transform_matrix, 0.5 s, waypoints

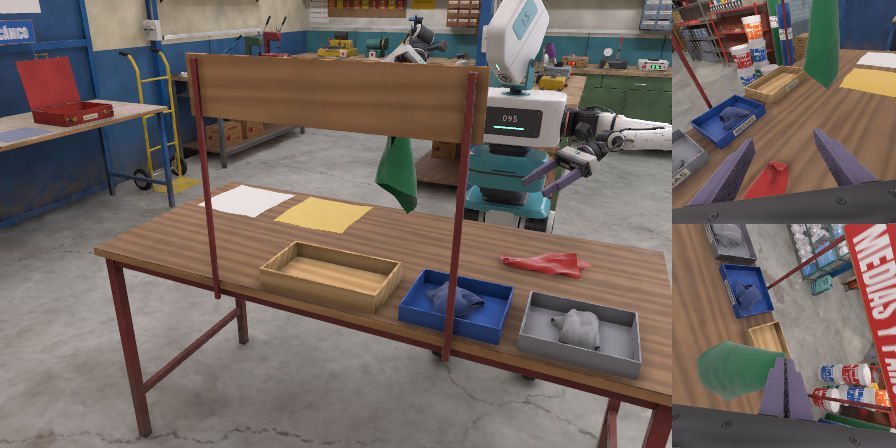R 551 -251 1248, 74 6 -67, 61 -46 64, 3. L 455 131 1021, 56 -68 -47, -77 -64 0, 89. Base. Camera 2034 208 1523, -84 -38 -39, -42 91 0
right matrix: 0.267 0.614 0.743 0.551 0.887 -0.458 0.059 -0.251 0.377 0.643 -0.667 1.248; gripper: 0.003
left matrix: 0.296 -0.772 0.562 0.455 -0.361 -0.635 -0.683 0.131 0.884 -0.001 -0.467 1.021; gripper: 0.089
base: 0.000 0.000 0.000

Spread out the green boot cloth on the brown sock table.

right matrix: 0.039 0.665 0.746 0.551 0.986 -0.146 0.079 -0.234 0.161 0.733 -0.661 1.250; gripper: 0.005
